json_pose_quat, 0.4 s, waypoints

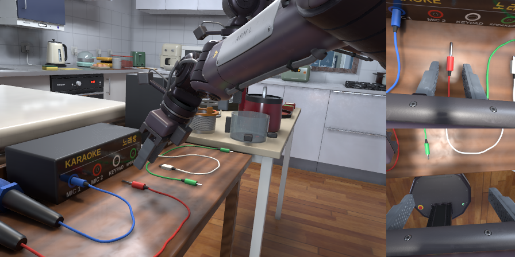R 357 -115 193, 0 0 -100, 0 -100 0, 110. L 490 20 71, 50 -2 -87, -4 -100 0, 34. Base. Camera 196 529 283, 35 -91 -23, -93 -37 7
{"right": {"position": [0.357, -0.115, 0.193], "rotation": [0.000, 1.000, 0.000, -0.001], "gripper": 0.110}, "left": {"position": [0.490, 0.020, 0.071], "rotation": [0.004, 0.966, -0.019, 0.256], "gripper": 0.034}, "base": [0.000, 0.000, 0.000]}

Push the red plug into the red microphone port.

{"right": {"position": [0.358, -0.115, 0.193]}, "left": {"position": [0.498, 0.020, 0.034], "rotation": [0.001, 0.966, -0.014, 0.257], "gripper": 0.026}, "base": [0.001, 0.000, -0.001]}
